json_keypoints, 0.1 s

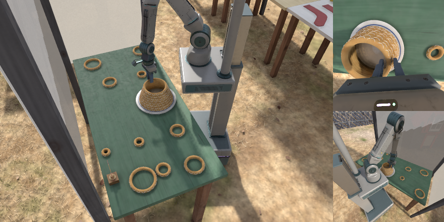R 361 80 125, -3 7 -100, 45 -89 -8, 27. Base. Camera 293 1309 1207, -2 -66 -75, -100 3 0
{"arm": {"points": [365.2, 72.2, 244.3, 350.4, 101.2, 126.5, 371.9, 59.4, 122.9]}, "base": [0.0, 0.0, 0.000]}

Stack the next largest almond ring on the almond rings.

{"arm": {"points": [365.4, 74.3, 254.2, 350.6, 103.3, 136.4, 372.0, 61.4, 132.8]}}
